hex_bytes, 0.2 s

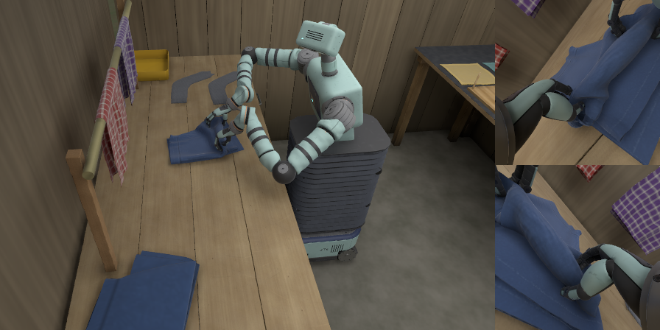R -111 1067 1504, -24 97 -8, -93 -25 -27, 49, tips 13 11 105, 17 73 104, 3 71 104. L -65 1059 1333, 1 100 0, 100 -1 1, 0, tips 19 -47 98, 18 -60 105, 1 -50 106. Base. Camera 1893, 2 66 75, 100 -4 0

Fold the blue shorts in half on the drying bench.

7F68228008008008007E98018507FA80B7B981280081080D800800800800800800FFF800800800800800800800800800800800800
